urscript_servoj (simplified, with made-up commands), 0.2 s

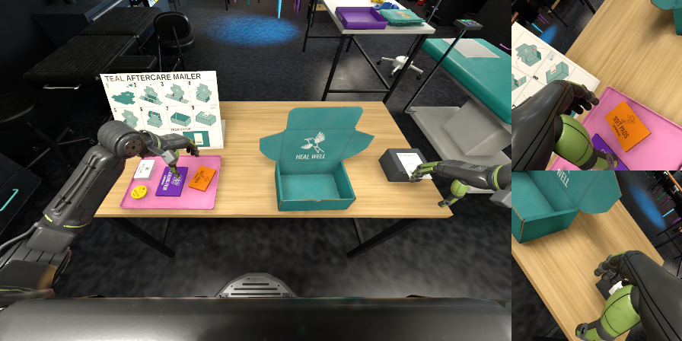R joints 34 101 -61 99 126 -32 -47, 373 -502 943, 0 0 -100, 91 42 0, 76, tips 15 1 124, 21 92 125, 4 92 126, -12 93 122, -27 93 108. L joints 25 43 -22 115 48 -79 9, 474 221 943, 0 0 -100, -90 44 -1, 78, tips 15 0 124, 21 -93 126, 4 -93 126, -13 -93 122, -28 -95 107. Torso joints 472. Base. Head 0 54. Camera 94 -2 1430, 58 0 -81, 0 -100 0
right: servoj([0.5929, 1.7709, -1.0677, 1.7328, 2.1926, -0.5508, -0.8237])
right: rq_move(54)
right: set_thumb([0.015, 0.001, 0.124])
right: set_index([0.021, 0.092, 0.125])
right: set_middle([0.004, 0.092, 0.126])
right: set_ring([-0.012, 0.093, 0.122])
right: set_little([-0.027, 0.093, 0.108])
left: servoj([0.4360, 0.7458, -0.3780, 2.0067, 0.8310, -1.3722, 0.1647])
left: rq_move(49)
left: set_thumb([0.015, 0.000, 0.124])
left: set_index([0.021, -0.093, 0.126])
left: set_middle([0.004, -0.093, 0.126])
left: set_ring([-0.013, -0.093, 0.122])
left: set_little([-0.028, -0.095, 0.107])
set_torso([0.472])
set_base([0.000, 0.000, 0.0000])
set_head([-0.0008, 0.9479])

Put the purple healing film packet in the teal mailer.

right: servoj([0.5924, 1.7712, -1.0667, 1.7343, 2.1906, -0.5503, -0.8211])
right: set_index([0.021, 0.093, 0.126])
right: set_little([-0.027, 0.094, 0.108])
left: servoj([0.4331, 0.7912, -0.3662, 1.9330, 0.9765, -1.3065, -0.0395])
left: rq_move(1)
left: set_thumb([0.015, 0.014, 0.122])
left: set_index([0.021, -0.107, 0.124])
left: set_middle([0.004, -0.108, 0.125])
left: set_ring([-0.013, -0.106, 0.121])
left: set_little([-0.029, -0.106, 0.101])
set_base([0.000, 0.000, 0.0001])
set_head([0.0004, 0.9479])
